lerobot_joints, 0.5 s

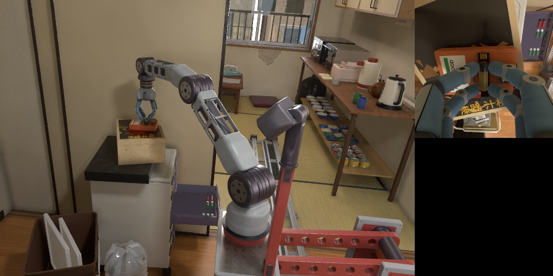R joints 46 47 47 0 85 129, 818 -514 867, 1 0 -100, -100 -8 -1, 11, tips 18 -13 146, 18 14 146, -18 13 146, -18 -15 147. Torso joints 168. Base. Camera 428 1014 1469, 5 -91 -41, -99 -8 7
{"j1.pos": 45.9, "j2.pos": 47.2, "j3.pos": 47.2, "j4.pos": 0.3, "j5.pos": 85.4, "j6.pos": 129.3, "grip.pos": 9, "thumb_x.pos": 18.4, "thumb_y.pos": -13.0, "thumb_z.pos": 146.1, "index_x.pos": 18.4, "index_y.pos": 14.1, "index_z.pos": 146.2, "middle_x.pos": -18.4, "middle_y.pos": 13.0, "middle_z.pos": 146.3, "ring_x.pos": -18.4, "ring_y.pos": -14.8, "ring_z.pos": 146.5, "t1.pos": 168.4, "forward.pos": 0.0, "left.pos": 0.0, "turn_left.pos": 0.0}

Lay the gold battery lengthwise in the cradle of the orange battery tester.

{"j1.pos": 45.7, "j2.pos": 46.8, "j3.pos": 47.4, "j4.pos": 0.3, "j5.pos": 85.6, "j6.pos": 129.5, "grip.pos": 0, "thumb_x.pos": 18.4, "thumb_y.pos": -5.2, "thumb_z.pos": 146.1, "index_x.pos": 18.4, "index_y.pos": 6.3, "index_z.pos": 146.3, "middle_x.pos": -18.4, "middle_y.pos": 4.6, "middle_z.pos": 146.4, "ring_x.pos": -18.4, "ring_y.pos": -6.0, "ring_z.pos": 146.4, "t1.pos": 168.4, "forward.pos": 0.0, "left.pos": -0.1, "turn_left.pos": 0.0}
